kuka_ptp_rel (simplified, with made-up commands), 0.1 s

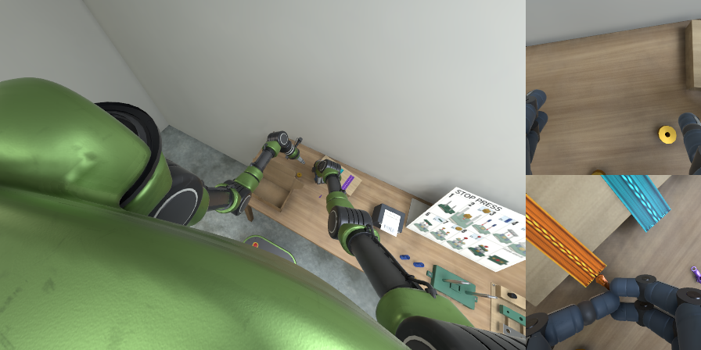R joints -18 31 34 15 -32 148, 626 -44 27, -3 -12 -99, -79 -61 10, 0, tips 0 -3 128, 12 6 132, -12 4 130. L joints -2 15 73 40 -73 59, 651 138 129, 50 0 -86, -23 -96 -13, 126, tips 0 75 145, 12 -74 147, -12 -74 146. Torso joints 796. Base. Camera 90 30 981, 38 21 -90, 48 -88 0

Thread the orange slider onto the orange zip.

R: PTP_REL {A1 -0.03, A2 -0.89, A3 1.89, A4 -0.44, A5 -0.95, A6 0.53}
